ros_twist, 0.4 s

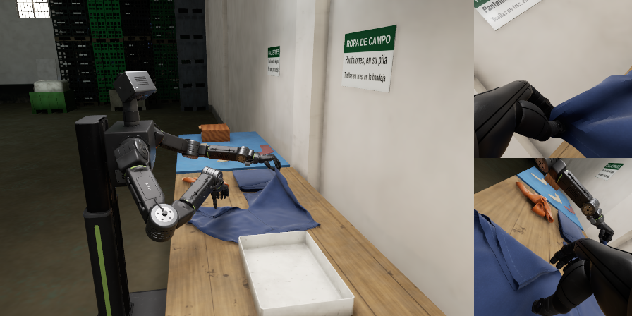R 393 -102 892, 6 16 -98, 34 92 17, 59, tips 12 4 105, 18 75 105, 3 75 105, -11 76 102, -24 78 91. L 743 188 922, 61 -22 -76, -72 26 -65, 0, tips 14 -30 105, 18 -42 105, 4 -42 106, -10 -39 102, -23 -40 91. Base. Camera 277 -1434 1470, 15 95 -28, 99 -16 -1

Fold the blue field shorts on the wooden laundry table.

right_twist: {linear: {x: -0.009, y: 0.029, z: -0.045}, angular: {x: -0.14, y: 0.04, z: 0.15}}
right_gripper: {position: 0.053}
right_thumb: {thumb_x: 0.000, thumb_y: 0.012, thumb_z: 0.000}
right_index: {index_x: 0.000, index_y: -0.009, index_z: 0.000}
right_middle: {middle_x: 0.000, middle_y: -0.005, middle_z: 0.000}
right_ring: {ring_x: 0.000, ring_y: -0.008, ring_z: 0.000}
right_little: {little_x: 0.003, little_y: -0.010, little_z: 0.003}
left_twist: {linear: {x: 0.000, y: 0.000, z: 0.000}, angular: {x: 0.00, y: 0.00, z: 0.00}}
left_gripper: {position: 0.000}
left_thumb: {thumb_x: 0.000, thumb_y: 0.000, thumb_z: 0.000}
left_index: {index_x: 0.000, index_y: 0.000, index_z: 0.000}
left_middle: {middle_x: 0.000, middle_y: 0.000, middle_z: 0.000}
left_ring: {ring_x: 0.000, ring_y: 0.000, ring_z: 0.000}
left_little: {little_x: 0.000, little_y: 0.000, little_z: 0.000}
cmd_vel: {linear: {x: 0.000, y: 0.000}, angular: {z: 0.000}}
